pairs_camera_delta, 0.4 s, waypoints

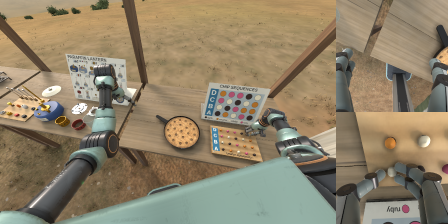R 604 162 826, 0 61 79, -98 -14 11, 15, tips 0 -20 145, 12 13 146, -12 11 146. L -283 -34 690, 0 61 79, 97 -19 14, 126, tips 0 75 145, 12 -74 147, -12 -74 147. Base. Camera 793, 0 -61 -79

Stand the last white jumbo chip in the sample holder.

R: position x=+0 y=-9 z=-12 rotation rx=+0.1 ry=+0.0 rz=+0.0 grip=+3 thumb thumb_x=+0 thumb_y=+1 thumb_z=+0 index index_x=+0 index_y=+4 index_z=+0 middle middle_x=+0 middle_y=+6 middle_z=+1 | L: position x=+0 y=+0 z=+0 rotation rx=-0.1 ry=+0.0 rz=+0.0 | base forward=+0 left=+0 turn_left=+0.0
